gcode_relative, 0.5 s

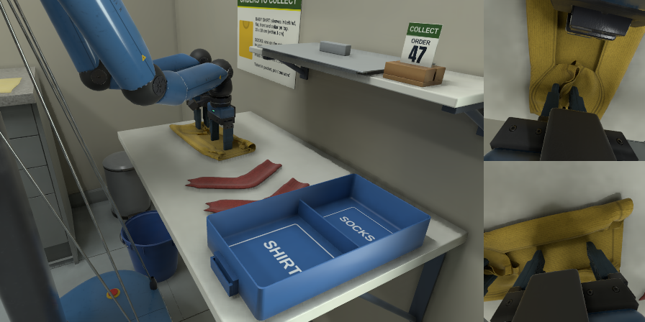R 491 61 834, 0 0 -100, 5 -100 0, 80. L 485 208 846, -1 1 -100, -100 -4 1, 22. Base. Camera 73 -860 1257, 43 79 -44, 88 -47 1

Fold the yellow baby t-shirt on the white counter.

T1 G91 G1 X-0.8 Y0.5 Z-0.9
T2 G91 G1 X-6.7 Y0.1 Z-0.1 A0.0 B0.0 C0.0 S7.7
